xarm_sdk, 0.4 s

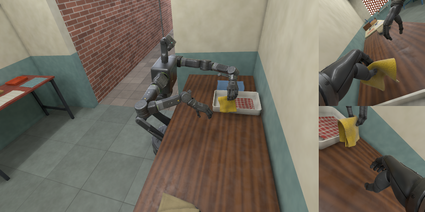R 406 -386 152, 13 5 -99, 99 9 14, 53, tips 15 13 124, 21 81 126, 4 81 125, -13 81 121, -28 83 109. L 569 -199 191, -3 -34 -94, -2 94 -34, 5, tips 19 -39 124, 21 -60 125, 4 -59 125, -12 -54 121, -27 -56 109. Base. Camera 503 -1388 986, -33 75 -58, 94 31 -13
right.set_servo_cartesian([406.4, -386.1, 152.4, 172.0, -2.4, 95.4])
right.set_gripper_position(468)
right.move_thumb(14.6, 12.8, 124.2)
right.move_index(21.2, 80.8, 125.7)
right.move_middle(3.8, 80.5, 125.2)
right.move_ring(-12.9, 80.7, 121.2)
right.move_little(-27.5, 83.2, 109.4)
left.set_servo_cartesian([569.3, -199.2, 190.7, -160.1, -2.1, -179.5])
left.set_gripper_position(47)
left.move_thumb(18.6, -39.0, 123.7)
left.move_index(20.5, -60.2, 125.1)
left.move_middle(4.4, -58.5, 125.0)
left.move_ring(-12.4, -54.2, 121.5)
left.move_little(-27.0, -55.8, 109.5)
base.move(0.0, 0.0, 0.0)

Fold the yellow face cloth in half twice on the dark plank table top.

right.set_servo_cartesian([406.2, -386.4, 152.8, 172.0, -2.4, 95.4])
right.move_thumb(14.6, 12.6, 124.2)
right.move_index(21.2, 81.0, 125.7)
right.move_middle(3.8, 79.8, 125.2)
right.move_ring(-12.8, 80.1, 121.2)
right.move_little(-27.5, 83.1, 108.7)
left.set_servo_cartesian([569.9, -206.3, 187.7, -160.2, -1.9, -181.8])
left.set_gripper_position(0)
left.move_thumb(16.6, -53.2, 118.4)
left.move_index(20.9, -51.6, 122.2)
left.move_middle(4.7, -53.9, 123.1)
left.move_ring(-12.4, -54.8, 121.4)
left.move_little(-27.1, -55.7, 109.5)
base.move(-0.1, 0.0, 0.0)
